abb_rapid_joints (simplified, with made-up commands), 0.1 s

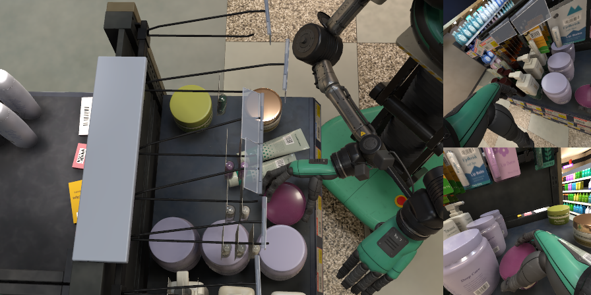R joints 47 11 -61 99 -25 -100 132, 570 -20 62, 81 19 -56, 33 -93 18, 85, tips 16 -4 125, 21 89 127, 4 104 125, -13 99 122, -27 94 108. L joints 96 36 -59 84 63 -97 39, 572 170 268, 0 0 -100, -100 0 0, 96, tips 15 12 123, 21 -106 124, 4 -106 125, -13 -107 122, -28 -104 102. Torso joints 371. Camera 827 155 1309, -18 -28 -94, -74 67 -6
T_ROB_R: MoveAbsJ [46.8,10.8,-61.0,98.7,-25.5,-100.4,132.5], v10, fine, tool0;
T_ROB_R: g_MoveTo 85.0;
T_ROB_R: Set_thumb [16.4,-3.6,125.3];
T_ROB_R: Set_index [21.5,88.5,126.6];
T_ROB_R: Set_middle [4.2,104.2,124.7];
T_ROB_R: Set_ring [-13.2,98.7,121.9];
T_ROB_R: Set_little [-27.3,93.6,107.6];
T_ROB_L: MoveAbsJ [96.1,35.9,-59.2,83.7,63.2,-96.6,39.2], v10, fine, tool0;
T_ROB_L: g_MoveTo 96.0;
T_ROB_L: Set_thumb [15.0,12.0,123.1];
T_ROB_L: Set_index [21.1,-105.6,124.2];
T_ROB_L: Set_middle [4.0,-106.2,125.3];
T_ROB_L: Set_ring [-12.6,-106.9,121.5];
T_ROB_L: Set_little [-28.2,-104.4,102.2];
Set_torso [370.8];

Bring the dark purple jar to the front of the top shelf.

T_ROB_R: MoveAbsJ [45.8,10.7,-61.8,98.4,-25.6,-99.1,133.0], v100, fine, tool0;
T_ROB_R: g_MoveTo 69.8;
T_ROB_R: Set_thumb [13.4,15.7,127.2];
T_ROB_R: Set_index [19.9,88.8,126.5];
T_ROB_R: Set_middle [4.5,87.4,125.0];
T_ROB_R: Set_ring [-10.2,91.2,122.7];
T_ROB_R: Set_little [-27.2,93.5,107.8];
T_ROB_L: MoveAbsJ [96.0,35.8,-59.3,83.3,63.2,-96.4,39.0], v20, fine, tool0;
